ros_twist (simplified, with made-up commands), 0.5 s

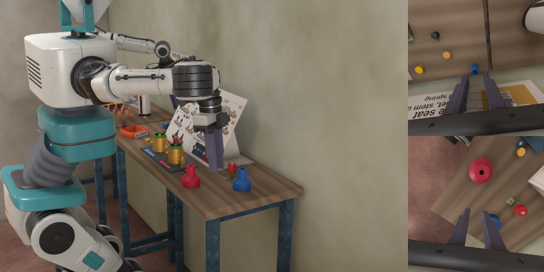R 353 -315 79, 6 -10 -99, 87 48 0, 27. L 580 375 60, 25 0 -97, 2 100 0, 32. Base. Camera -354 -1477 629, 47 82 -32, 87 -50 0

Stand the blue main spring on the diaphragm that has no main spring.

right_twist: {linear: {x: 0.000, y: 0.000, z: 0.000}, angular: {x: 0.00, y: 0.00, z: 0.00}}
right_gripper: {position: 0.027}
left_twist: {linear: {x: -0.002, y: 0.000, z: -0.050}, angular: {x: 0.00, y: 0.00, z: 0.00}}
left_gripper: {position: 0.032}
cmd_vel: {linear: {x: 0.000, y: 0.000}, angular: {z: 0.000}}
